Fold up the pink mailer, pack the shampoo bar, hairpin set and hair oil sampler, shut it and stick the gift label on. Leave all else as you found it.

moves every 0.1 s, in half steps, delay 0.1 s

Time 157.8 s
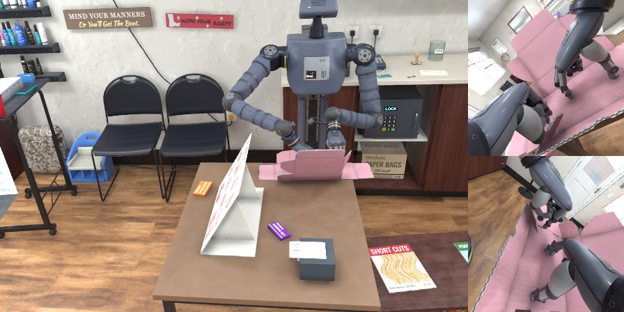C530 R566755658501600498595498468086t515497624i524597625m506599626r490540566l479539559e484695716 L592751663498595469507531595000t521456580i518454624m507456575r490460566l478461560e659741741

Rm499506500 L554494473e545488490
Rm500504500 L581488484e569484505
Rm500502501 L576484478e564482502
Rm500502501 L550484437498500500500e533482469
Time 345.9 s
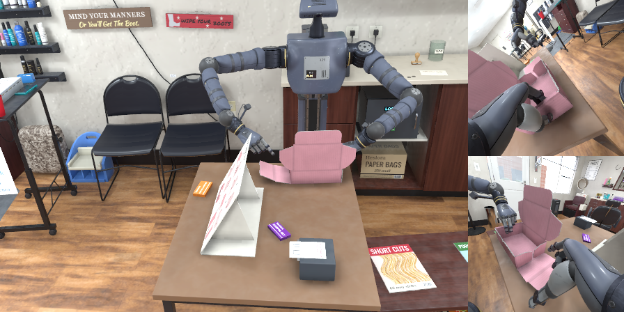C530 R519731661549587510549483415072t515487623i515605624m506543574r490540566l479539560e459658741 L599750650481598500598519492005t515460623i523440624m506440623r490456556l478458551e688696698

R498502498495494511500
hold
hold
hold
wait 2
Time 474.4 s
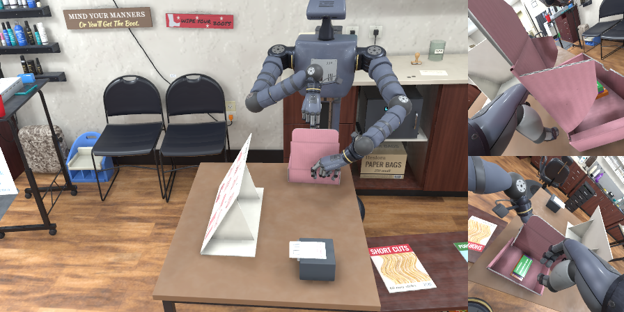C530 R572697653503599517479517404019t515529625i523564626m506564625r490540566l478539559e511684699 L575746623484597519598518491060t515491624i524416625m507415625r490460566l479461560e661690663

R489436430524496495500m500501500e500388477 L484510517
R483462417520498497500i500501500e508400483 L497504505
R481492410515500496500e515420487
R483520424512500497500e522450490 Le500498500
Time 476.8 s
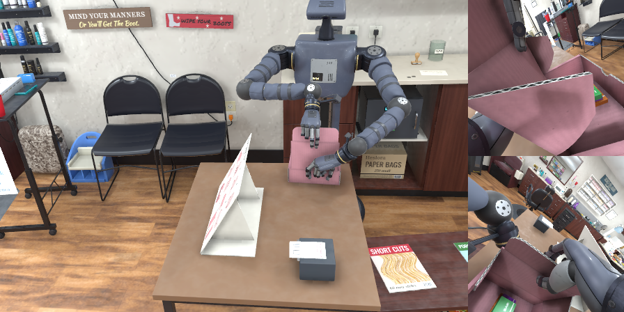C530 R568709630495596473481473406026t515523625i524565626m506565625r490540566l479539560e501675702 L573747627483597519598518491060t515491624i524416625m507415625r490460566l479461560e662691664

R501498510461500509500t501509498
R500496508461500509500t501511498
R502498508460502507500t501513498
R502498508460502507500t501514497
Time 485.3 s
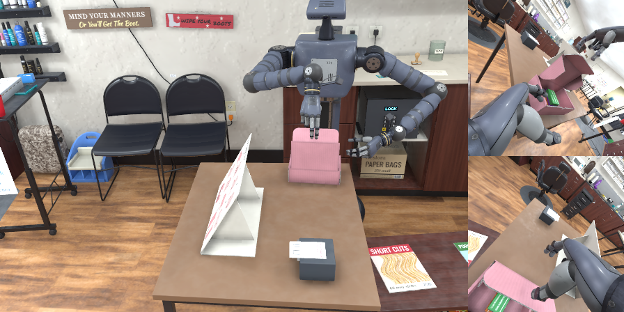C530 R567692627502600509481509402080t514499625i524594626m506594625r490540566l479538559e510664696 L614735665407518531529489595077t515504625i521402626m505422621r490460566l479461560e724699720

Lt500508498i494493498m501535455
Lm501516466
hold
Lm500501495
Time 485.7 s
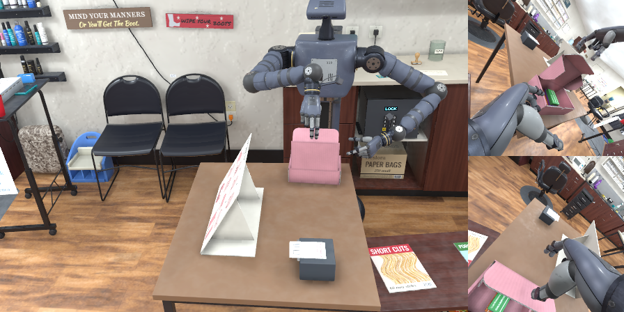C530 R567692627502600509481509402080t514499625i524594626m506594625r490540566l479538559e510664696 L614735665407518531529489595071t515512623i516395624m506456576r490460566l479461560e724699720

hold
hold
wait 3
L463512508e480532495
L427522514e461558488
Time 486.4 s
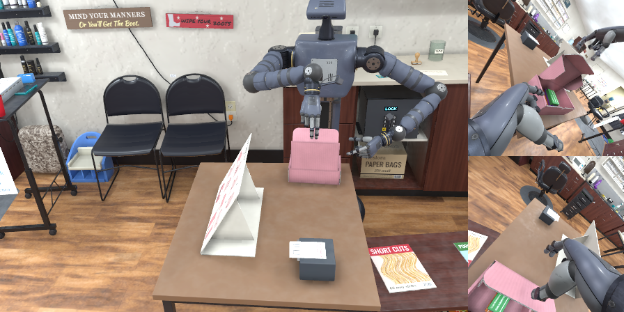C530 R567692627502600509481509402080t514499625i524594626m506594625r490540566l479538559e510664696 L611736666407518531530489595071t515512623i516395624m506457575r490460566l479461560e723701720

L425518513e462550484
L444512509e470532483
L471516506
L493522504
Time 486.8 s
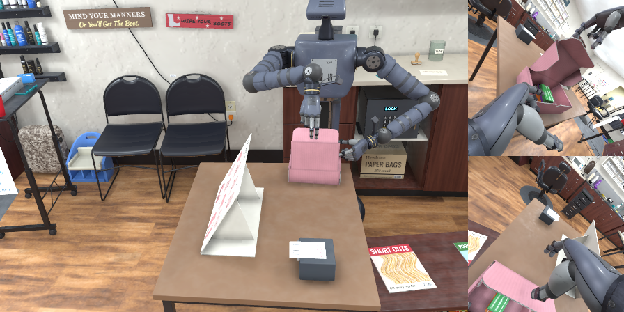C530 R567692627502600509481509402080t514499625i524594626m506594625r490540566l479538559e510664696 L598740668407517531529489595071t515512623i516395624m506457575r490460566l479461560e716710717

L501516502
Lm500500499
Li497500500
Lm501500499
Li496500499
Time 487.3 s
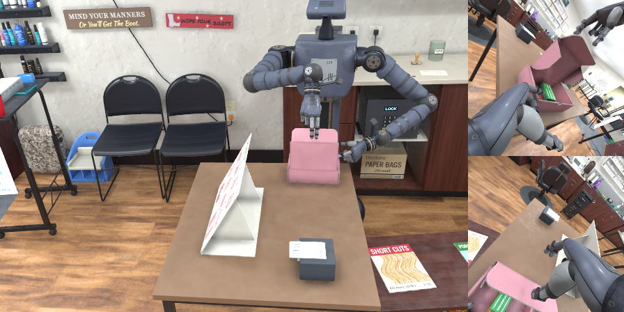C530 R567692627502600509481509402080t514499625i524594626m506594625r490540566l479538559e510664696 L598741668407518531529490595072t515512623i518394624m506457574r490460566l479461560e715712718

hold
Li495501499m500500501
Li494500499
hold
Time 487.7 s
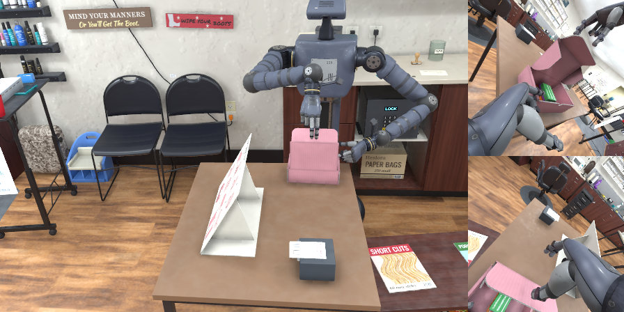C530 R567692627502600509481509402080t514499625i524594626m506594625r490540566l479538559e510664696 L598741668407518531529491595071t515512623i516395624m507457575r490460566l479461560e715712718

L501506504i494499499
hold
Li494499499
hold
Lm499500499
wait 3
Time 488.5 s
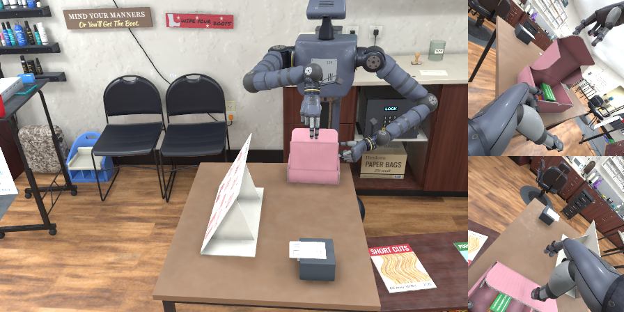C530 R567692627502600509481509402080t514499625i524594626m506594625r490540566l479538559e510664696 L598741668407518531530491595072t515512623i516394624m506457574r490460566l479461560e715712718

Li494501499
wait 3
Lm501499501
hold
R498512501502500499500
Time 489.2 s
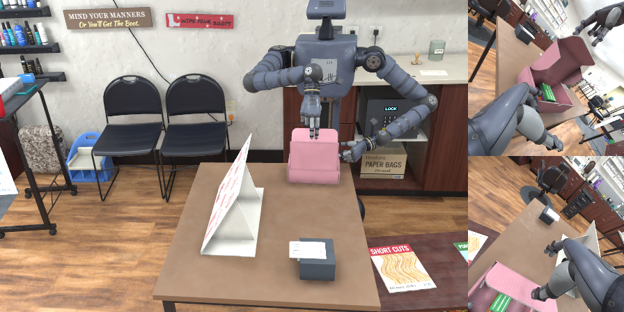C530 R567692627502600509481509402080t514499625i524594626m506594625r490540566l479538559e510664696 L598741668407518531530491595071t515512623i515395624m506456574r490460566l479461560e715712718

R496544499506498498500 Li494499499
R494568508510498499500e490526507
R501554533508498498500
R510534557506500498500 Lm499501500
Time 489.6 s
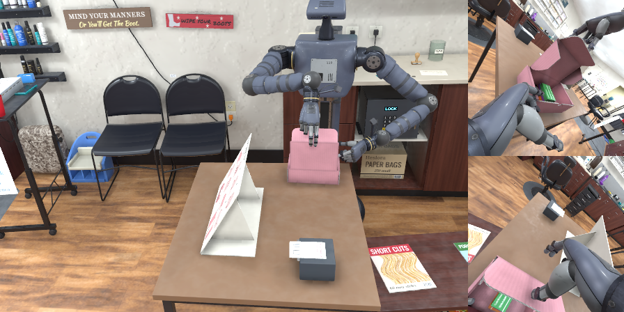C530 R567703631503599514482515403080t514499625i524594626m506594625r490540566l479538559e508669698 L598741668407518531530491595072t515512623i515395624m507456575r490460566l479461560e715712718

R512530565504500499500t501500499
R511536561504500499500
R512544557506500500500
R511550553506500500500t500498500 Lm500500499
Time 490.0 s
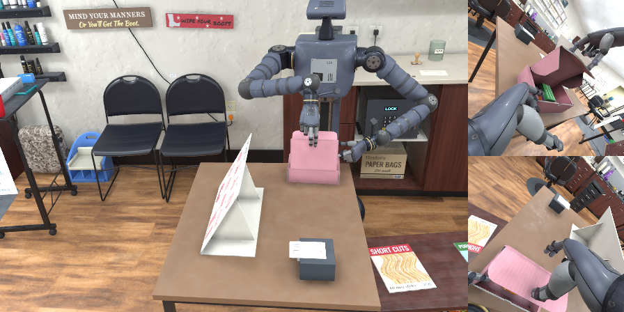C530 R569710645503598517482518403079t515500624i524594626m506594625r490540566l479538559e504675701 L598741668407518531530491595071t515512623i515394624m506457575r490460566l479461560e715712718

R510554549506500498500
R507554540 Li495499499
R503546520
R501536504
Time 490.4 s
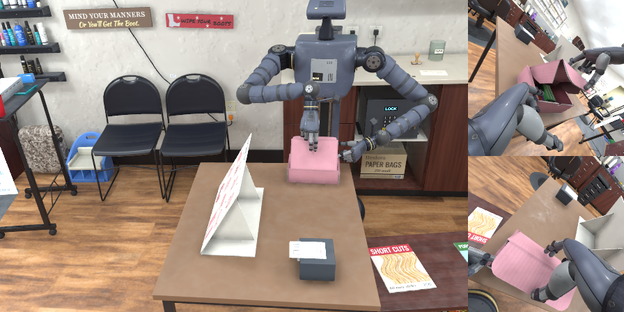C530 R571721653504598520482520404081t515498624i524594626m506594625r490540566l479538559e502682704 L598741668407518531530491595072t515512623i515394624m506456574r490460566l479461560e715712718

R498530494
R498524492 Lm501500500
R498514494t501503501e500498500
Rt501505501
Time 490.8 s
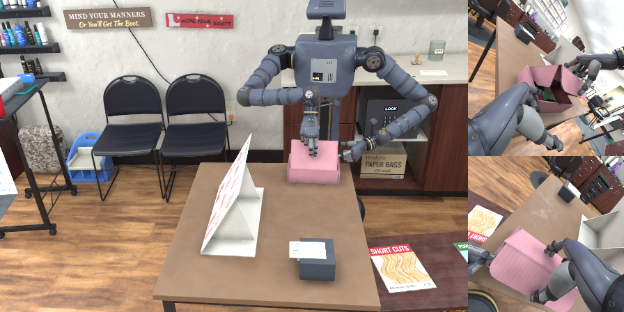C530 R571725653504598520482520404085t515494624i524595626m506595625r490540566l479538559e502684704 L598741668407518531530491595072t515512623i515394623m507456574r490460566l479461560e715712718

Rt501505501i500501500
Rt500510501i500498500m500496500r500501499
Rt500511501i500496500r500501498l500501498 Li495501499
Rr500500497 Li495501500m499500500
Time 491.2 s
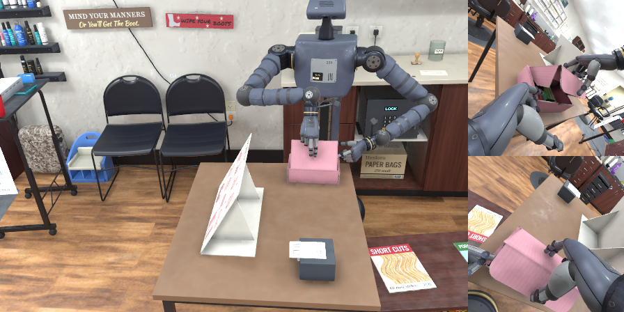C530 R571726652504598519482520404082t515497624i524594625m506595625r490540565l479539559e502683704 L598741668407518531530491595072t515512623i515394624m507456574r490460566l479461560e715712718

Rt500508501m500495500r500500497l500500498
Rm500496500r500500497l500500498
Rl500500498 Li495500499
Rt500506501i500498501r500501497l501501498
Rt500505501i500499501m500497501l501501498
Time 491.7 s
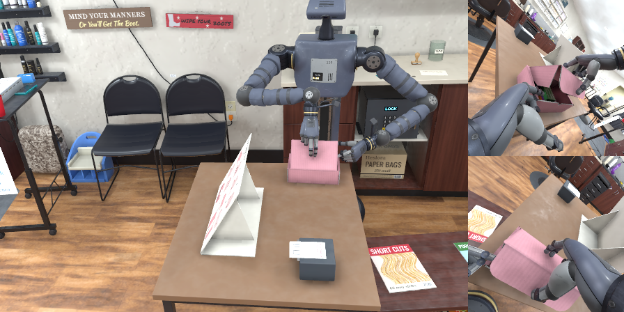C530 R571726652504598519482520404080t515499624i524594625m506594625r490540562l479539556e502683704 L598741668407518531530491595071t515512623i515395624m506456574r490460566l479461560e715712718

Rt500503501m500498501l500501498 Li495499499
Ri500499500r499500500l500500499 Li495498499
Rt500506501i500497500m500496500
Rt500507501l500500501
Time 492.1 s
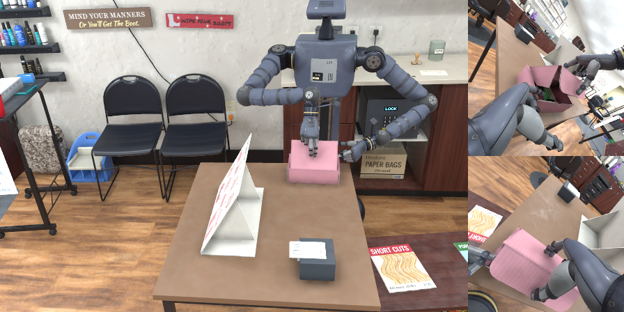C530 R571726652504598519482520404081t515497625i524594626m506594625r490541560l479540554e502683704 L598741668407518531530491595072t515512623i515394624m506456574r490460566l479461560e715712718

Li495500499
Rr500500501
hold
Li495500499
Li495500499m501500500
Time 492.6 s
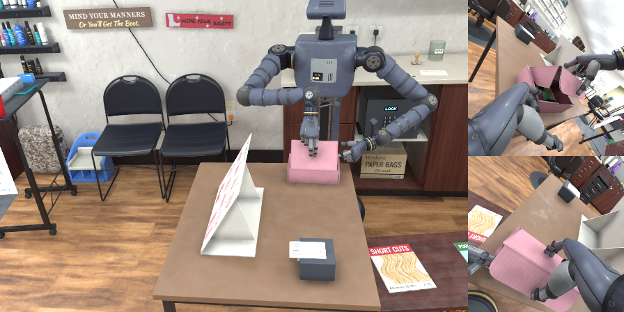C530 R571726652504598519482520404080t515498625i524593626m506593625r490541561l478540555e502683704 L598741668407518531530491595071t515512623i515395624m507457574r490460566l479461560e715712718

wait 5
Lm499500500
hold
Lm499500501
Li495499498
hold
hold
hold
Lm501500500
Li495498498
hold
hold
Lm500500499
hold
hold
hold
Lm499500500
hold
hold
hold
Li494498498
hold
hold
R500506492 Lm501499501
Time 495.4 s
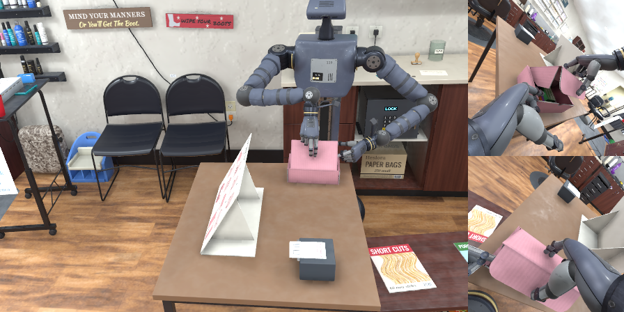C530 R571726652504598519482520404080t515498625i524593626m506593625r490541561l478540555e502683704 L598741668407518531530491595071t515512623i515395624m506457574r490460566l479461560e715712718

R498510486
R497516482500498500500r500500499 Li495498498
R497520482m500499500
R497520482r500501499l501500499
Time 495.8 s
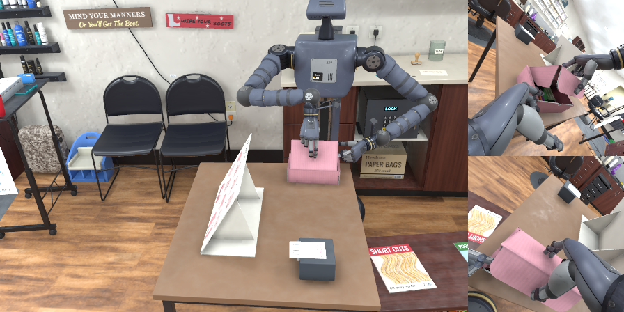C530 R570728650504598519483519403078t515498625i524591626m506591625r490541561l478540555e502684704 L598741668407518531530491595072t515512623i515394624m507456575r490460566l479461560e715712718

R498518484r500501499
R499512488m500500501r500501498l500500498 Lm499501500
Rt501506501m500501501 Lm499501499
R499504496t501505500i500501500
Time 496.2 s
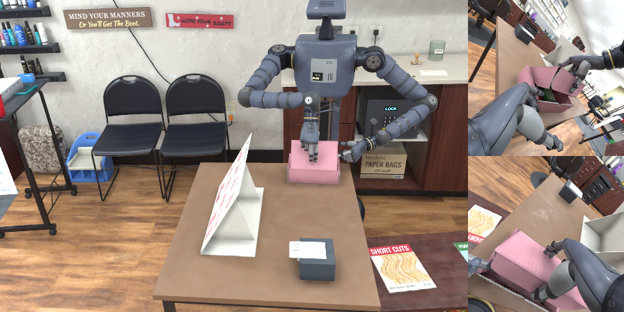C530 R570730648504598520483520404078t514498625i524591626m506591625r490542559l478540553e503685704 L598741668407518531530491595072t515512623i515394624m506456575r490460566l479461560e715712718

Rl501500500 Li496499498
Rt501507501i499500500m500499500
Rt501506501
Rt501505501i500501500m500501500 Li496498498
Rr500500501l500500501
Rt501504501r500499502l500500502 Lm501500500
Rt501505501 Li496497497
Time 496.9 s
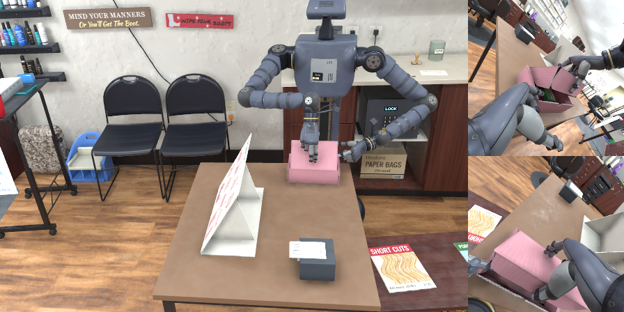C530 R570730648504598520483520404081t515497624i523593626m506593626r490542559l479540554e503685704 L598741668407518531530491595071t515512623i515395624m506457574r490460566l479461560e715712718

Rt501508501i500499500m500499500r500500501
Rt501512501i500497500m500497499r500501499l500500499 Li496496497
Rt501514501i500496500m500495499r500501498l500501498
Rt501511501m500496500r500501497
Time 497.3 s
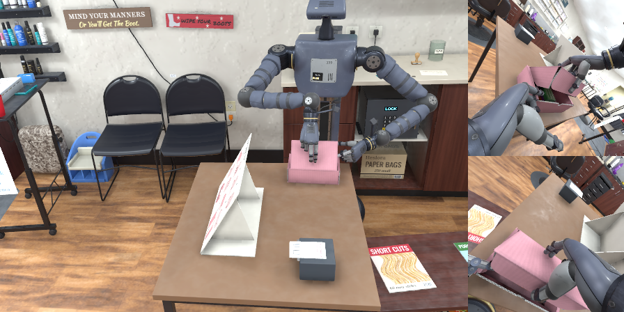C530 R570730648504598520483520404079t515498624i523592626m506592625r490542559l478541554e503685704 L598741668407518531530491595072t515512623i515393623m507457574r490460566l479461560e715712718

Rt501508501i500499500m500499500l500501498
Rt501505501i500501501 Li496497497m499499500
Ri500501500m500500501l501500500
Rt500504501i500501500m500501501r500499502l501499501
Rl501499502 Lm500500501
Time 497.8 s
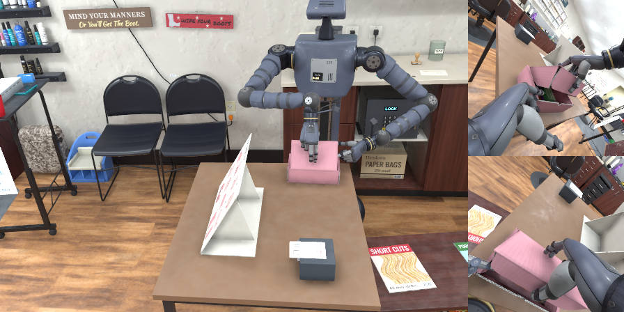C530 R570730648504598519483520404080t515497624i524593626m506592626r490542558l479541552e503685704 L598741668407518531530491595073t515512623i516393623m506456574r490460566l479461560e715712718

Rt501508501i500498500m500498500 Li495496497
Rt501509501
Rr500501499l500500499
Rm500497500 Li495497497
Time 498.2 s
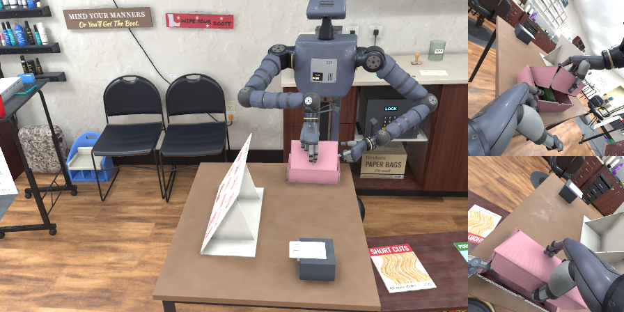C530 R570730648504598519483520404079t515498624i524592626m506592626r490542558l479541553e503685704 L598741668407518531530491595073t515512623i516392623m506456575r490460566l479461560e715712718

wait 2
R500500500496500501500r500499502l500500501
R502496506492500502500l500500502
R502494506492500502500t501509500i500497500m500497499r500499503
R501494504492500502500t500506500l501499502
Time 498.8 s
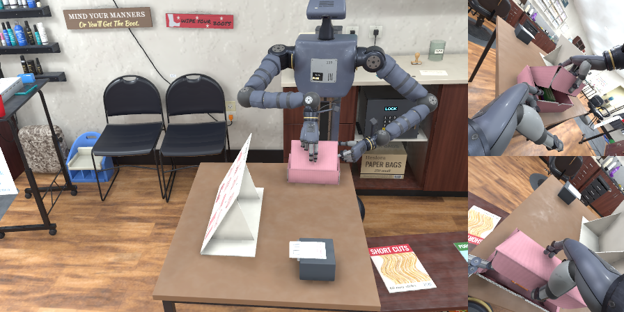C530 R570729649503599516483516403076t515501625i524592626m506591626r490541560l478540554e502685704 L598741668407518531530491595073t515512623i516392623m506456575r490460566l479461560e715712718

R501494504492500500500t500505500i500497500m500497500 Lm500501500
R502494506492500500500t500506500i500496500m500497500 Li494497497
R500494506490500503500t501509500m500496500l500500501
R500494506488500503500
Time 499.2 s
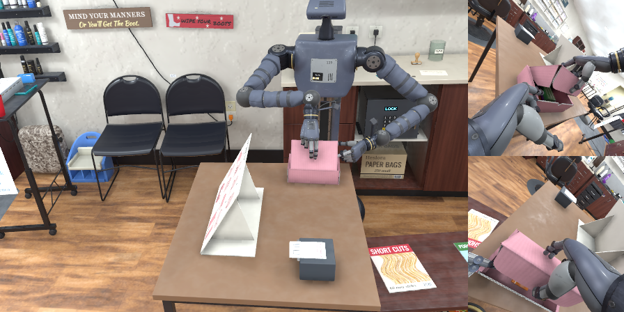C530 R570728650502599510483510402069t515504624i524588626m506588625r491541562l479540556e501685705 L598741668407518531530491595072t515512623i515393623m506457575r490460566l479461560e715712718

R502494506488500501500t500508500i500497500m500496500r499500501 Lm501500499
R502496506488500501500t500507500i500496500m500496500
Rt500506500i500496500m500495500
Rt500506500i500496500m500495500 Lm500499500
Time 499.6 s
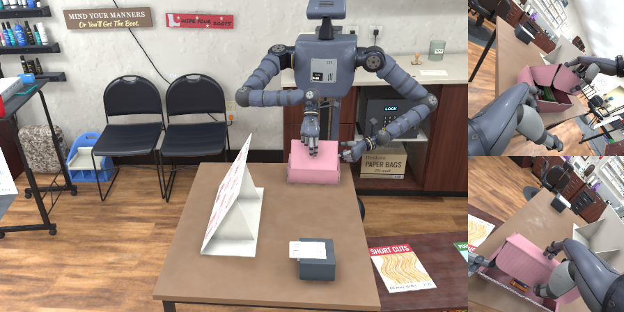C530 R570726651500600501483501402061t515509624i524585626m506585625r490541562l479540557e500685706 L598741668407518531530491595072t515512623i515393623m507457574r490460566l479461560e715712718

Rt500507500
hold
Ri500497500 Lm499500500
Li495497497
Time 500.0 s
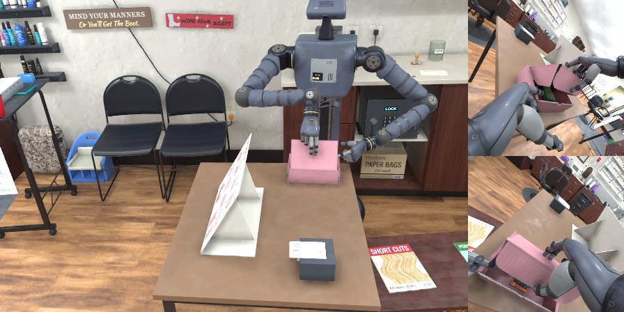C530 R570726651500600501482501402059t515510624i524584626m506584625r490541563l479540557e500685706 L598741668407518531530491595073t515512623i515393623m507456574r490460566l479461560e715712718

hold
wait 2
L502502499
L502498499m500500501
L508494500
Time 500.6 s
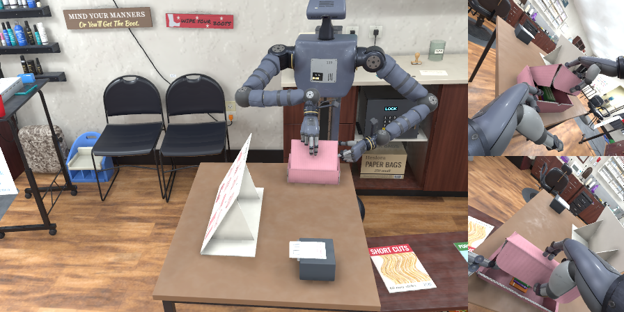C530 R570726651500600501482501402059t515510625i524584626m506584625r490541563l479540557e500685706 L598740668407518531530491595072t515512623i513393623m506456574r490460566l479461560e715711717

L517490501i497496497
L534488501
R501502502498500501500 L552486500i500495497e525484539
R501506504494500502500 L572478499i501495497e530480554
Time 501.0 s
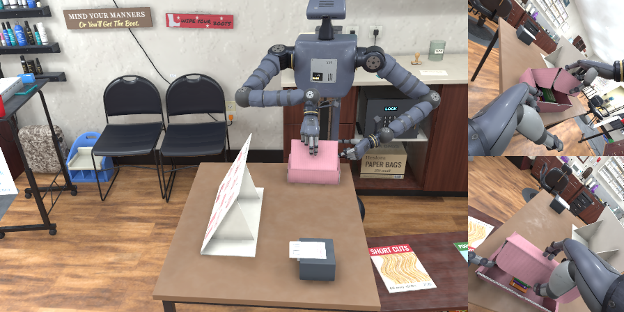C530 R570726651500600500483500402058t515510625i524584626m506583625r490541563l479540557e500686706 L605737668407518531529489595072t515512623i512393623m506456575r490460566l479461560e719708722

R502510508490498503500t500507499i500497499m500495499 L582468496i502497498e532470555
R503514512486498502500 L575458492i503500500e529466544
R503518512486500502500 L558454492i503501501e523466531
L530470496e513478515
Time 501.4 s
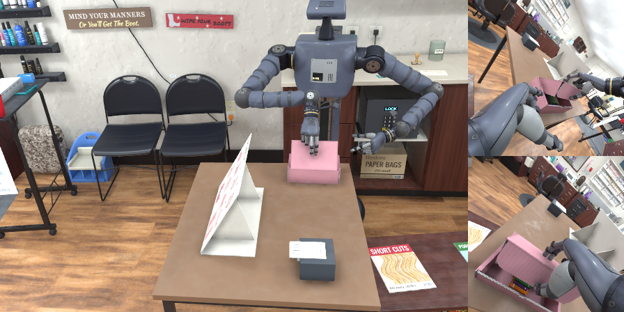C530 R571729652498600490483490402057t515511624i524583625m506583625r490541563l479540557e499688708 L621729667407518531529489595071t515512623i515396624m506456575r490460566l479461560e726700731

R501508504498500501500t500506500 L508490498e503496503
Le500502500
hold
hold
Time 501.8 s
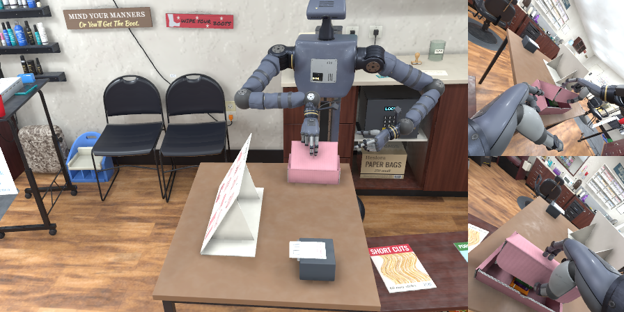C530 R571729653498599489483489402057t515511624i524583625m506583625r490541563l479540557e499688708 L622728666407518531529489595072t515512623i515394624m506456575r490460566l479461560e726699732

hold
hold
L502502499
L501502498
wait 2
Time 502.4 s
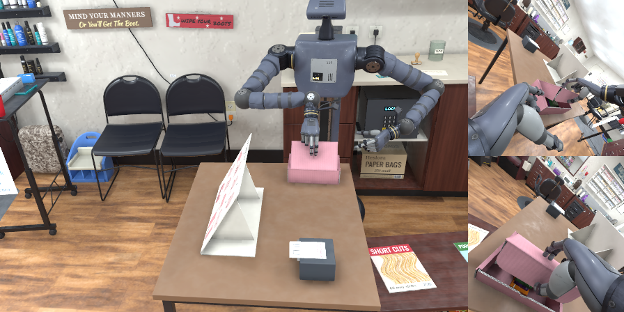C530 R571729653498599489483489402057t515511624i524583625m506583625r490541563l479540557e499688708 L622728666407518531529489595072t515512623i515394624m506456575r490460566l479461560e726699732

hold
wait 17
R502512506490500501500
R503522510478500504500e496516509
R501526512474500505500e498516509
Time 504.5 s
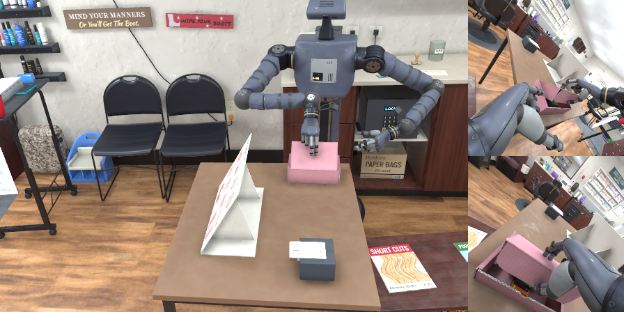C530 R571731653496598481483480403056t514511624i524582625m506583625r490541563l479540557e499690709 L622728666407518531529489595072t515512623i515394624m506456575r490460566l479461560e726699732

R503528512474498505500t501506500i499498501e499524513
R503526510476498505500e501526512
R503524510480500503500
R502516506488500501500
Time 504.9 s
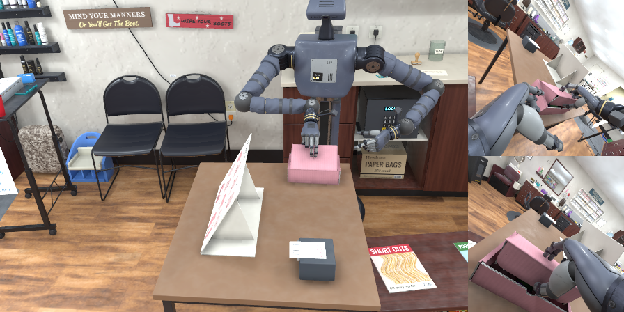C530 R571735655493593463485462409056t515511624i523582626m506583625r490541563l479540557e499695711 L622728666407518531529489595072t515512623i515394624m506456575r490460566l479461560e726700732

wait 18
Rt499506500i500498500
hold
hold
R499504498504500501500
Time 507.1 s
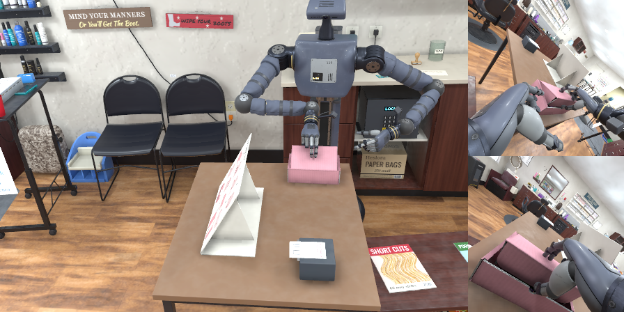C530 R571736655493592461485460410056t514512625i523582626m506583625r490541563l479540557e499695712 L622728666407518531529489595072t515512623i515394624m506456575r490460566l479461560e726699732

R499506496512500499500
R498508494522500496500
R498508494528500494500
R498508494528500496500t501506500
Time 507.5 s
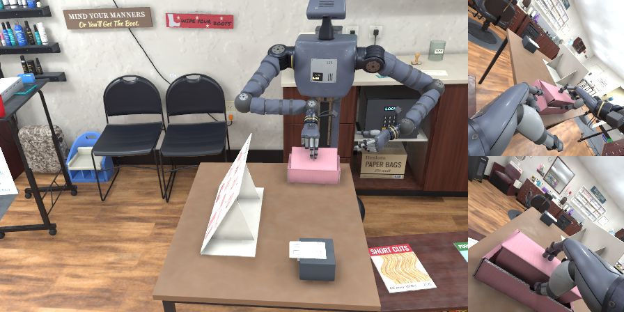C530 R572737655495596473484472405055t514511625i523581626m506582624r490541563l479540557e499694711 L622728666407518531529489595072t515512623i515394624m506456575r490460566l479461560e726699732

R499508496520500497500m500497501
Ri500498500r500500499
Rt501510499m500496500l500500499
Rt501511499i500497500m500495500
